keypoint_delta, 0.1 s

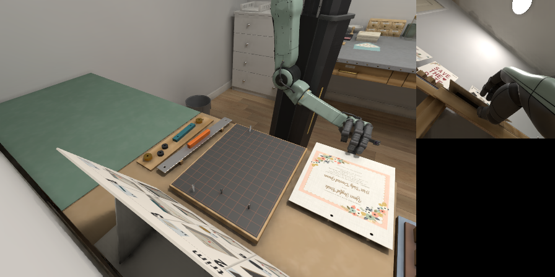R 445 458 489, -56 27 -78, -15 -96 -22, 26, tips 20 34 148, 31 79 150, 8 78 150, -13 48 80. Base. Camera 476, -2 62 78, 100 4 0

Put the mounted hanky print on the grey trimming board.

R493501489498494499500502501t500503500i500497500m500498500r500500500 B500500500
